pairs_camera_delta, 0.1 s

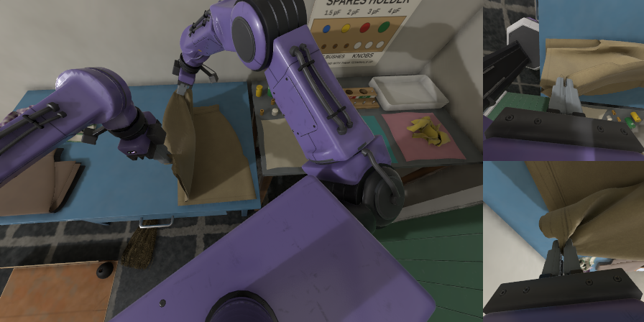R -235 -277 685, -49 31 81, 1 94 -35, 9. L -204 -10 467, 14 47 87, -1 -88 47, 4. Base. Head -35 62. Camera 1432, 0 -47 -88

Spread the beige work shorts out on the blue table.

R: position x=-36 y=+9 z=-5 rotation rx=+0.5 ry=-1.6 rz=-2.4 grip=-5 | L: position x=-19 y=+7 z=-5 rotation rx=+0.0 ry=-1.3 rz=-2.4 grip=-3 | base forward=-4 left=+0 turn_left=-1.8
